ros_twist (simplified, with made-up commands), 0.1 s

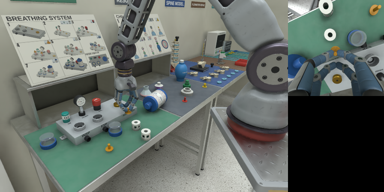R 666 -223 88, 0 0 -100, 86 51 0, 5, tips 18 -11 146, 18 9 146, -18 5 146, -18 -6 146. Base. Camera 557 488 472, 4 -91 -42, -100 -4 0

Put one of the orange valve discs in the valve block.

twist: {linear: {x: 0.235, y: 0.044, z: 0.037}, angular: {x: 0.00, y: 0.00, z: 0.00}}
gripper: {position: 0.000}
thumb: {thumb_x: 0.000, thumb_y: 0.000, thumb_z: 0.000}
index: {index_x: 0.000, index_y: 0.000, index_z: 0.000}
middle: {middle_x: 0.000, middle_y: 0.000, middle_z: 0.000}
ring: {ring_x: 0.000, ring_y: 0.000, ring_z: 0.000}
cmd_vel: {linear: {x: 0.000, y: 0.000}, angular: {z: 0.00}}
